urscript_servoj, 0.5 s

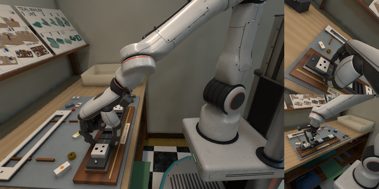R joints -22 -11 131 -44 36 45, 517 136 73, 0 0 -100, 99 -12 0, 33, tips 21 29 177, 22 104 178, 9 62 95, -14 60 82, -32 59 74. Torso joints 362. Base. Camera 371 519 429, 1 -90 -45, -100 2 -6
servoj([-0.3843, -0.1877, 2.2866, -0.7598, 0.6253, 0.7853])
rq_move(194)
set_thumb([0.021, 0.029, 0.177])
set_index([0.022, 0.104, 0.178])
set_middle([0.009, 0.062, 0.095])
set_ring([-0.014, 0.060, 0.082])
set_little([-0.032, 0.059, 0.074])
set_torso([0.362])
set_base([0.000, 0.000, 0.0000])

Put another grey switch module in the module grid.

servoj([-0.3565, -0.2351, 2.2645, -0.6889, 0.6749, 0.6522])
rq_move(193)
set_middle([0.009, 0.062, 0.104])
set_ring([-0.013, 0.056, 0.091])
set_little([-0.030, 0.056, 0.084])
